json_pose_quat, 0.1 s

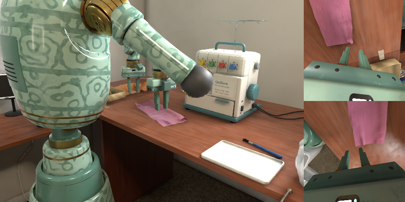R 327 -200 84, 1 -1 -100, 97 -23 1, 28. L 395 64 85, 0 0 -100, -86 51 0, 28. Base. Camera -355 -870 416, 65 69 -31, 73 -68 0
{"right": {"position": [0.327, -0.200, 0.084], "rotation": [0.008, 0.784, 0.620, 0.000], "gripper": 0.028}, "left": {"position": [0.395, 0.064, 0.085], "rotation": [0.000, -0.493, 0.870, 0.000], "gripper": 0.028}, "base": [0.000, 0.000, 0.000]}

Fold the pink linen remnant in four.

{"right": {"position": [0.326, -0.199, 0.085], "rotation": [0.008, 0.784, 0.621, -0.001]}, "left": {"position": [0.394, 0.065, 0.087], "rotation": [0.000, -0.492, 0.870, 0.000]}}
